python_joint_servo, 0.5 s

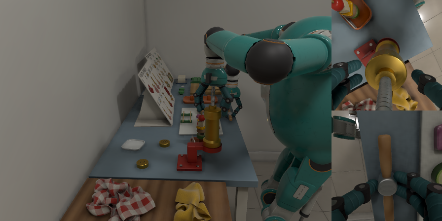R joints 66 64 -83 133 63 -76 78, 287 -190 27, 1 -1 -100, 99 16 1, 21, tips 0 -21 145, 12 18 147, -12 18 147. L joints 65 84 -46 135 -83 93 -136, 319 266 217, 2 1 -100, -92 40 -2, 73, tips 0 45 145, 12 -45 147, -12 -44 146. Torso joints 484. Base. Camera 211 1127 544, 28 -89 -35, -96 -29 -4
right.servo_j([1.149, 1.112, -1.454, 2.322, 1.104, -1.322, 1.360])
right.gripper.move(0.021)
right.move_thumb(0.000, -0.021, 0.145)
right.move_index(0.012, 0.018, 0.147)
right.move_middle(-0.012, 0.018, 0.147)
left.servo_j([1.136, 1.463, -0.794, 2.356, -1.455, 1.622, -2.377])
left.gripper.move(0.073)
left.move_thumb(0.000, 0.045, 0.145)
left.move_index(0.012, -0.045, 0.147)
left.move_middle(-0.012, -0.044, 0.146)
torso.move(0.484)
base.move(0.000, 0.000, 0.000)

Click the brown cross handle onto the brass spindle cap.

right.servo_j([1.194, 1.134, -1.417, 2.366, 1.174, -1.357, 1.372])
right.gripper.move(0.003)
right.move_thumb(0.000, 0.004, 0.134)
right.move_index(0.012, -0.002, 0.139)
right.move_middle(-0.012, -0.002, 0.139)
left.servo_j([1.138, 1.464, -0.792, 2.361, -1.451, 1.623, -2.372])
left.gripper.move(0.076)
left.move_thumb(0.000, 0.047, 0.145)
left.move_index(0.012, -0.047, 0.146)
left.move_middle(-0.012, -0.046, 0.146)
